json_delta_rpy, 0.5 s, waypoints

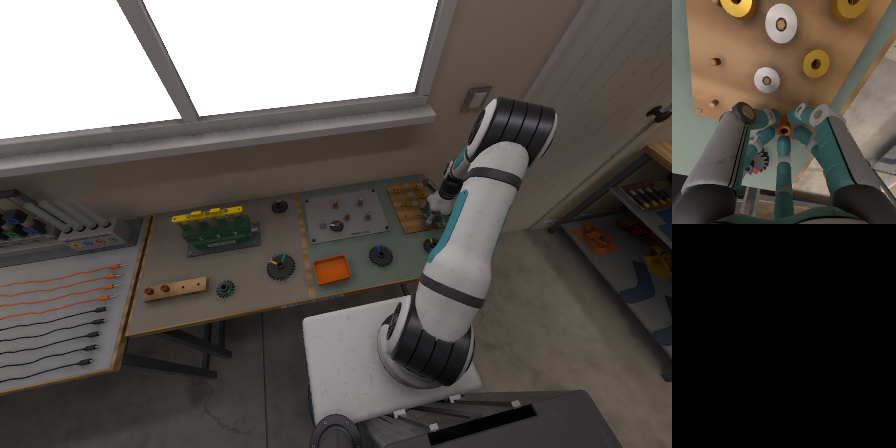R 501 -326 26, 0 0 -100, -59 -81 0, 26, tips 0 -21 146, 19 -6 147, 12 17 147, -12 17 146, -19 -6 147. Base. Head -12 56. Camera 12 170 854, 55 -12 -83, -21 -98 0

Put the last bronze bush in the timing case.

{"arm": {"position": {"x": 0.0, "y": 0.0, "z": 0.1}, "grip": 0.00, "thumb": {"thumb_x": 0.0, "thumb_y": 10.2, "thumb_z": -0.1}, "index": {"index_x": -9.8, "index_y": 3.0, "index_z": -0.8}, "middle": {"middle_x": -6.4, "middle_y": -8.6, "middle_z": -0.7}, "ring": {"ring_x": 5.7, "ring_y": -7.2, "ring_z": 0.0}, "little": {"little_x": 9.8, "little_y": 2.8, "little_z": -0.8}}, "head": {"pan": -0.1, "tilt": 0.0}}
